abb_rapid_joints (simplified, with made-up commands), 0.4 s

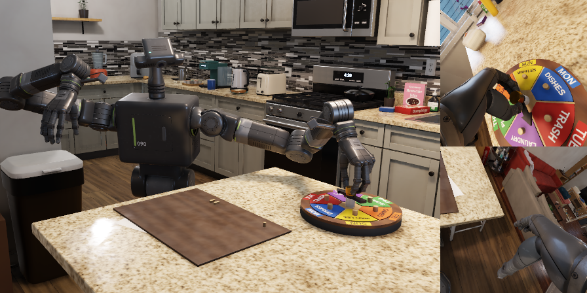R joints 122 48 -76 123 -94 99 -106, 411 -156 193, 0 0 -100, 100 0 0, 96, tips 15 -12 123, 21 106 124, 4 106 125, -13 107 122, -28 104 102. L joints 11 76 34 81 58 -90 12, 387 694 86, -2 -1 -100, -82 -57 2, 24, tips 16 -27 124, 24 -66 125, 6 -67 125, -10 -42 57, -22 -42 51. Torso joints 226. Base. Camera 1620 566 484, -95 -19 -23, -20 98 1
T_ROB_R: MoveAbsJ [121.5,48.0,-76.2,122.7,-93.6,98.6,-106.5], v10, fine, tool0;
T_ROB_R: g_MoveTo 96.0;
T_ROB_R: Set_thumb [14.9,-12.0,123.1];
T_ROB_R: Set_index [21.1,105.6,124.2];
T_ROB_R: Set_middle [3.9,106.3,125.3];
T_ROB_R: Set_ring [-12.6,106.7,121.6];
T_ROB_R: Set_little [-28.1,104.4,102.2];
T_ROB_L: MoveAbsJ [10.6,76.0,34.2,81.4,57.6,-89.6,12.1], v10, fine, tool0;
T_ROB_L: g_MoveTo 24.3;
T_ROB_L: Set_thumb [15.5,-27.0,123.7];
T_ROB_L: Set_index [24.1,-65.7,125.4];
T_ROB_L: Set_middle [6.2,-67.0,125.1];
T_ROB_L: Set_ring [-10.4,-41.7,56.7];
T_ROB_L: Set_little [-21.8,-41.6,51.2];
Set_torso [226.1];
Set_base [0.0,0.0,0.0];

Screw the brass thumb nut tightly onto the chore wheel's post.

T_ROB_R: MoveAbsJ [121.6,47.9,-76.2,122.7,-93.6,98.6,-106.4], v10, fine, tool0;
T_ROB_L: MoveAbsJ [14.5,77.9,32.1,70.3,75.1,-87.8,-20.9], v150, fine, tool0;
T_ROB_L: g_MoveTo 24.0;
T_ROB_L: Set_thumb [15.9,-25.9,123.6];
T_ROB_L: Set_index [24.1,-66.5,125.4];
T_ROB_L: Set_middle [6.3,-68.3,125.1];
T_ROB_L: Set_ring [-10.6,-41.9,56.5];
T_ROB_L: Set_little [-21.4,-41.7,51.0];
Set_base [0.0,-0.1,0.0];
